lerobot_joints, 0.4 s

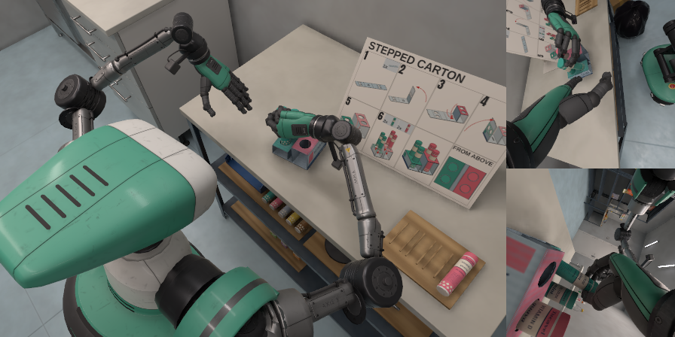R joints 79 29 -57 87 -58 57 45, 581 80 134, 54 78 -33, -83 56 -2, 23, tips 15 27 124, 24 65 125, 6 65 125, -10 42 56, -22 42 51. L joints 110 63 -72 102 105 -96 -24, 489 259 162, -13 30 -94, -38 86 33, 62, tips 90 -72 73, 27 -144 97, 4 -153 102, -18 -144 98, -39 -125 83. Torso joints 146. Base. Camera 59 -368 878, 37 44 -82, 65 -75 -10
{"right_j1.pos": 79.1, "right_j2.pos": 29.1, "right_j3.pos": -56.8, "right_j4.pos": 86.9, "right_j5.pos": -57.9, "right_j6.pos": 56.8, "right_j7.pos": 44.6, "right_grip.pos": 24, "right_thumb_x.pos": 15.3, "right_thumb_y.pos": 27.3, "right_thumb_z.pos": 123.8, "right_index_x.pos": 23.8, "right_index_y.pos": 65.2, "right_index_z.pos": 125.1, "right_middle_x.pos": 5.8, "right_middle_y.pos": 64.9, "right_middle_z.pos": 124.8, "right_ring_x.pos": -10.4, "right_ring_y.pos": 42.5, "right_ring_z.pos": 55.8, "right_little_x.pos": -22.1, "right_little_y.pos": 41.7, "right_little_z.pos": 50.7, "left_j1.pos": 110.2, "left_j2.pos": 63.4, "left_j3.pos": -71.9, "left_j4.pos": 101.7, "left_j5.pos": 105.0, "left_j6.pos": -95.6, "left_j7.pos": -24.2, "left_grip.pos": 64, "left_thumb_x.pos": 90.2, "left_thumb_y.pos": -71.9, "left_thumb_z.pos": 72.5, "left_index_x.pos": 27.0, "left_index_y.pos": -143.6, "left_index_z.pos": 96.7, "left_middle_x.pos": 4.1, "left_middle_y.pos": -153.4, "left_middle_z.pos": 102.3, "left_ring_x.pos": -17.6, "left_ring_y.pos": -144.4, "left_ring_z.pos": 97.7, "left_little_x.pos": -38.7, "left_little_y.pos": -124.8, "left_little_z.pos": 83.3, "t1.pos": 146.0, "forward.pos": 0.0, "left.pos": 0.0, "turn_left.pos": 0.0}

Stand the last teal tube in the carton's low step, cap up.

{"right_j1.pos": 77.7, "right_j2.pos": 29.6, "right_j3.pos": -56.1, "right_j4.pos": 87.7, "right_j5.pos": -57.5, "right_j6.pos": 56.1, "right_j7.pos": 42.8, "right_grip.pos": 8, "right_thumb_x.pos": 18.4, "right_thumb_y.pos": 56.7, "right_thumb_z.pos": 112.8, "right_index_x.pos": 21.7, "right_index_y.pos": 50.3, "right_index_z.pos": 120.4, "right_middle_x.pos": 5.4, "right_middle_y.pos": 50.9, "right_middle_z.pos": 119.0, "right_ring_x.pos": -10.6, "right_ring_y.pos": 42.7, "right_ring_z.pos": 55.6, "right_little_x.pos": -21.4, "right_little_y.pos": 41.9, "right_little_z.pos": 51.4, "left_j1.pos": 110.2, "left_j2.pos": 63.4, "left_j3.pos": -71.9, "left_j4.pos": 101.8, "left_j5.pos": 105.0, "left_j6.pos": -95.6, "left_j7.pos": -24.2, "left_grip.pos": 64, "left_thumb_x.pos": 90.2, "left_thumb_y.pos": -72.0, "left_thumb_z.pos": 72.5, "left_index_x.pos": 27.0, "left_index_y.pos": -143.9, "left_index_z.pos": 96.1, "left_middle_x.pos": 4.1, "left_middle_y.pos": -153.4, "left_middle_z.pos": 102.3, "left_ring_x.pos": -17.7, "left_ring_y.pos": -144.1, "left_ring_z.pos": 97.9, "left_little_x.pos": -38.7, "left_little_y.pos": -124.9, "left_little_z.pos": 83.4, "t1.pos": 146.0, "forward.pos": 0.0, "left.pos": 0.0, "turn_left.pos": 0.0}
